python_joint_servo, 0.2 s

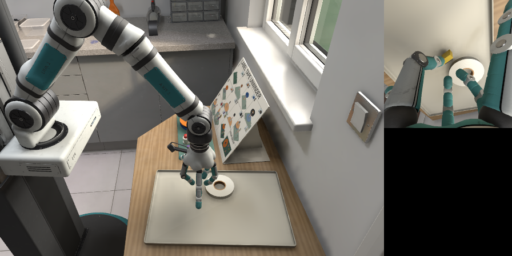R joints 2 33 110 0 37 -21, 557 -14 81, -1 0 -100, 94 33 -1, 32, tips 0 -24 146, 111 -36 131, 14 19 147, -14 19 146, -112 -36 130. Torso joints 650. Base. Camera 590 -693 820, -6 79 -60, 100 6 -2
arm.servo_j([0.030, 0.569, 1.927, 0.007, 0.652, -0.371])
arm.gripper.move(0.032)
arm.move_thumb(0.000, -0.024, 0.146)
arm.move_index(0.111, -0.036, 0.131)
arm.move_middle(0.014, 0.019, 0.147)
arm.move_ring(-0.014, 0.019, 0.146)
arm.move_little(-0.112, -0.036, 0.130)
torso.move(0.650)
base.move(0.000, 0.000, 0.000)

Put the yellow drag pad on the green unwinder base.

arm.servo_j([0.029, 0.573, 1.933, -0.001, 0.635, -0.362])
arm.move_index(0.113, -0.036, 0.129)
arm.move_middle(0.015, 0.020, 0.146)
arm.move_little(-0.113, -0.037, 0.129)
